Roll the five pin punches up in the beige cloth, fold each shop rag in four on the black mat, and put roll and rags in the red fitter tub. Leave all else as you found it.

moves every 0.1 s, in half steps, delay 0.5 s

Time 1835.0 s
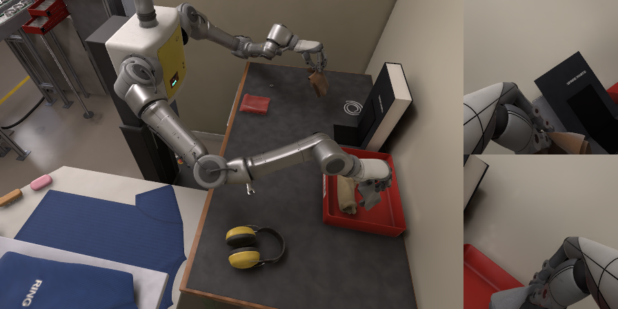C551 R610676364541591502591460492000t516538636i526553636m507556637r489551632e482666367 L596668503552582475423557527000t517459635i529448635m507445636r489449632e513690587

R464490508501500502500t502517495 Lt504470487
R464490508499500503500t502517495 Lt504470487
R464494508t502517495 Lt504470487
R464494508501500502500t502517495 Lt504470487
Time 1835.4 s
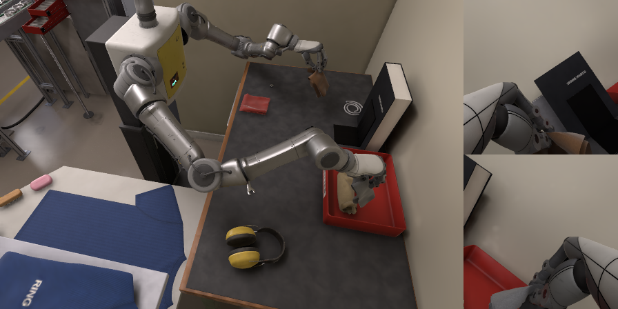C551 R605672365539592502592462492000t516538636i526553636m507556637r489551632e478666363 L596668503552582475423557527000t517459635i529448635m507445636r489449632e513690587

R464496508t502517495 Lt504470487
R466496507t502517495 Lt504470487
R464498508t502517495 Lt504470487
R464498508501500502500t502517495 Lt504470487
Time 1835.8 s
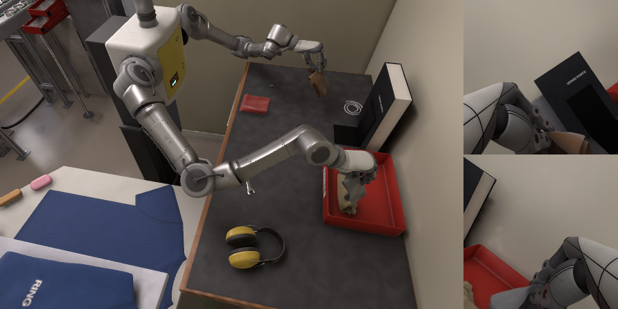C551 R597671366537593502592463492000t516538636i526553636m507556637r489551632e473668360 L596668503552582475423557527000t517459635i529448635m507445636r489449632e513690587

R464498508t502517495 Lt504470487
R465498510t502517495 Lt504470487
R464500508t502517495 Lt504470487
R464498508501500502500t502517495 Lt504470487
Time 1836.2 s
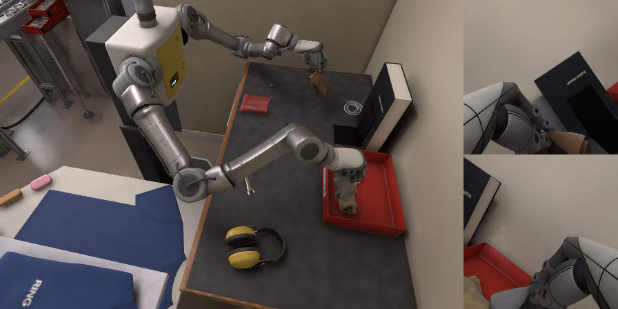C551 R590670368537593502593463491000t516538636i526553636m507556637r489551632e467670357 L596668503552582475423557527000t517459635i529448635m507445636r489449632e513690587

R464498508t502517495 Lt504470487
R464498508499500503500t502517495 Lt504470487
R464498508t502517495 Lt504470487
R464496508t502517495 Lt504470487
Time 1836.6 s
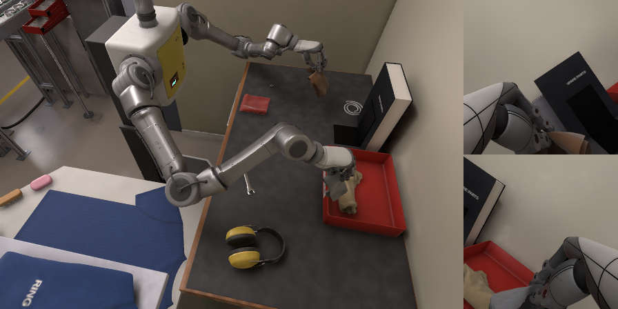C551 R582670369537593502593464491000t516538636i526553636m507556637r489551632e461672355 L596668503552582475423557527000t517459635i529448635m507445636r489449632e513690587

R464498508501500502500t502517495 Lt504470487
R466498507t502517495 Lt504470487
R470498507t502517495 Lt504470487
R474498505t502517495 Lt504470487
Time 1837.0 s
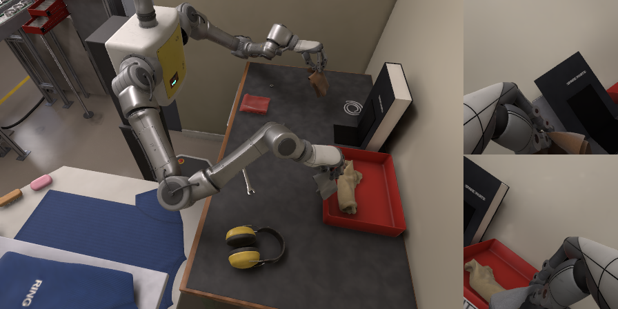C551 R575670371536593502593465491000t516538636i526553636m507556637r489551632e456673352 L596668503552582475423557527000t517459635i529448635m507445636r489449632e513690587

R480498505t502517495 Lt504470487
R485498505t502517495 Lt504470487
Rt502517495 Lt504470487
R496498502t502517495 Lt504470487
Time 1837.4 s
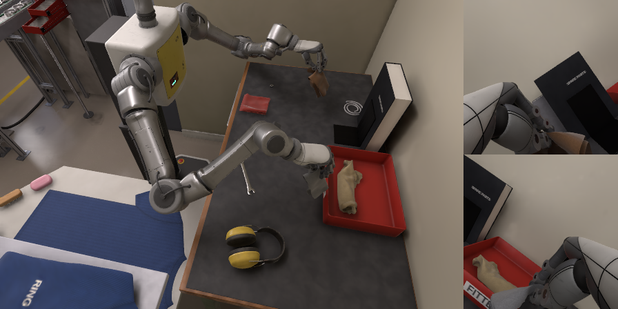C551 R567670372535594502593465491000t516538636i526553636m507556637r489551632e450674350 L596668503552582475423557527000t517459635i529448635m507445636r489449632e513690587

Rt502517495 Lt504470487
Rt502517495 Lt504470487
Rt502517495 Lt504470487
Rt502517495 Lt504470487
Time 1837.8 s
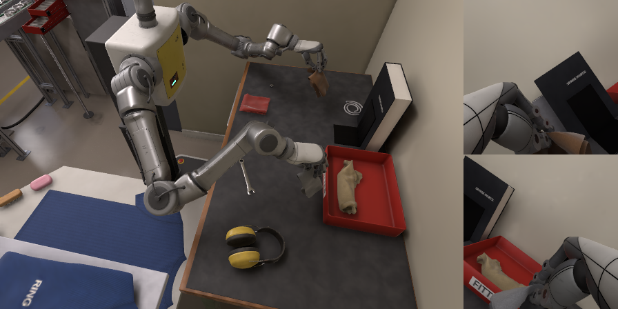C551 R564670373535594502593465491000t516538636i526553636m507556637r489551632e448674350 L596668503552582475423557527000t517459635i529448635m507445636r489449632e513690586

R496498500t502517495 Lt504470487
R491498495500502500500t502517495 Lt504470487 B500500502
R486498489500504500500t502517495 Lt504470487 B501500506
R478496481500504500500t502517495 Lt504470487 B502500510
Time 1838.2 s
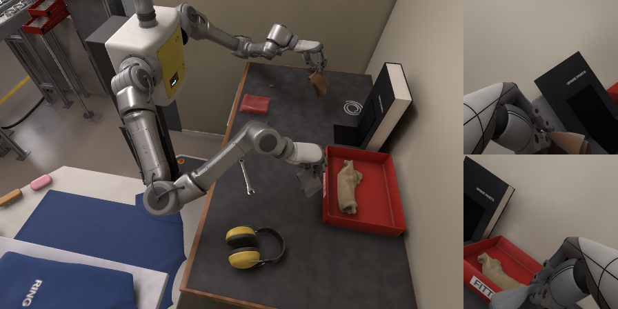C551 R564670373535594502593466491000t516538636i526553636m507556637r489551632e448674350 L596668503552582475423557527000t517459635i529448635m507445636r489449632e513690586

R470498474500506500500t502517495 Lt504470487 B502500514
R465498467500506500500t502517495 Lt504470487 B502500517
R459498464500508500500t502517495 Lt504470487 B502500519
R457496463500508500500t502517495 Lt504470487 B503500520
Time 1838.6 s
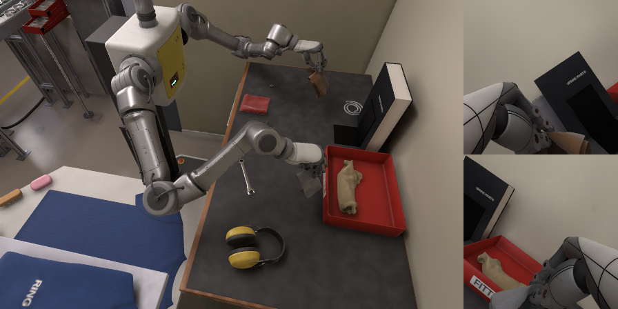C551 R563670372535594502593466490000t516538636i526553636m507556637r489551632e448674349 L596668503552582476422557527000t517459635i529448635m507445636r489449632e512690587

R456498461498508501500t502517495 Lt504470487 B503501521
R459498459498508501500t502517495e457488482 Lt504470487 B503501521
R461498463501508502500t502517495 Lt504470487 B502500520
R463496466501508502500t502517495 Lt504470487 B502500518
